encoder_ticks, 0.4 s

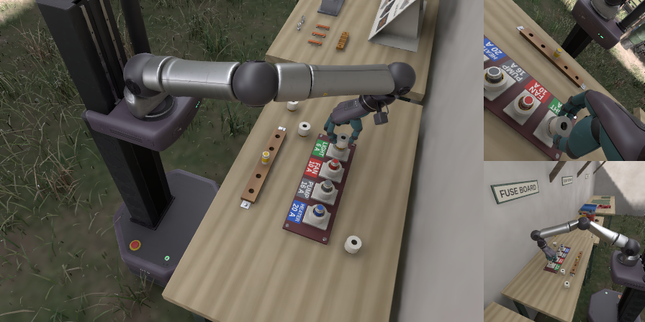R joints 8 71 62 49 -44 107 -150, 605 122 77, 17 1 -99, -98 -8 -17, 29, tips 15 26 124, 24 70 125, 6 69 125, -10 43 56, -22 42 51. Torso joints 655. Base. Camera 584 -614 848, -23 57 -79, 93 37 0
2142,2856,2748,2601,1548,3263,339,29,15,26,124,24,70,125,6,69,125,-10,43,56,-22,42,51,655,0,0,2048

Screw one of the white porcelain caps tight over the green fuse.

2282,2806,2742,2744,1737,2955,965,14,16,45,118,22,59,122,6,60,121,-11,44,55,-21,41,52,656,0,0,2048
